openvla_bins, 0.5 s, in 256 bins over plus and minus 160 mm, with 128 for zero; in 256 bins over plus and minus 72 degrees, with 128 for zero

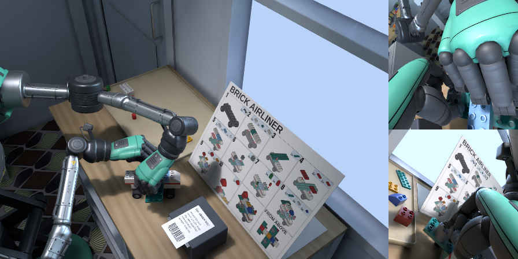R -125 87 1063, 57 54 61, 78 -58 -22, 0, tips 21 44 80, 17 48 125, 6 44 75, -10 40 66, -22 39 60. L -122 163 1004, 0 72 69, 83 -39 40, 15, tips 15 -26 124, 15 -66 125, 7 -45 62, -10 -43 56, -22 -42 51. Base. Camera 1717, 0 -72 -69

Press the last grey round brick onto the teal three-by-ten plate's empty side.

128 127 127 128 128 128 0 128 128 128 128 129 128 128 128 128 128 128 128 128 128 128 128 128 128 128 128 128 0 128 128 128 128 128 128 128 128 128 128 128 128 128 128 128 128 128 128
